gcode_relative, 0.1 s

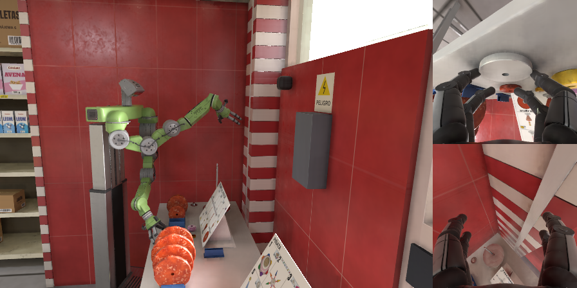R 655 271 693, 34 76 -55, 91 -41 0, 126, tips 18 -74 147, 18 74 147, -18 74 147, -18 -74 147. L 341 -199 27, 66 -14 -74, 22 98 1, 84, tips 19 51 147, 18 -49 147, -18 -25 145, -18 25 145. Base. Camera 919 -1637 864, -18 97 -17, 98 19 1

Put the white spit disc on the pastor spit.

T2 G91 G1 X-0.2 Y0.0 Z4.8 A0.0 B0.0 C0.0 S69.0
T2 M100 (thumb) 0.0 4.1 0.4
T2 M100 (index) 0.0 -4.4 0.4
T2 M100 (middle) 0.0 -5.0 1.1
T2 M100 (ring) 0.0 4.5 0.8
